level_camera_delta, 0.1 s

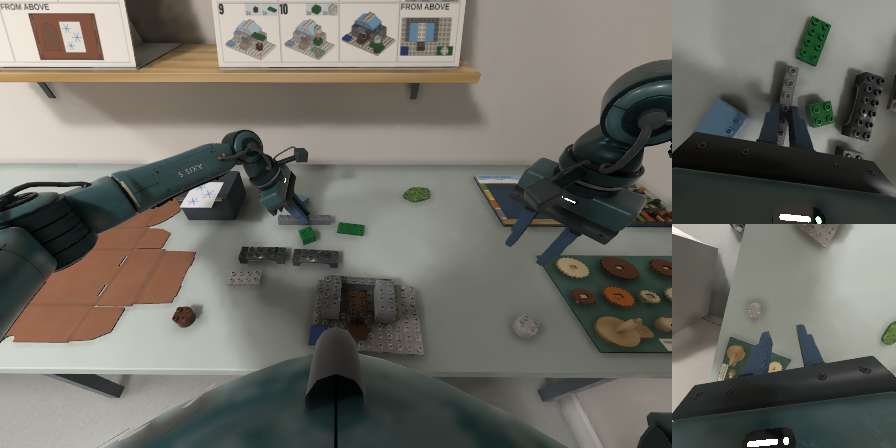R 290 302 247, 1 100 1, -63 0 78, 35. L -77 436 451, 49 87 0, 0 0 -100, 14. Base. Head 0 46. Camera 459, 0 72 70, 100 0 0

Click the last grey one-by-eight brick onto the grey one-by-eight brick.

R500500500 L504477495500501500486 B500500500
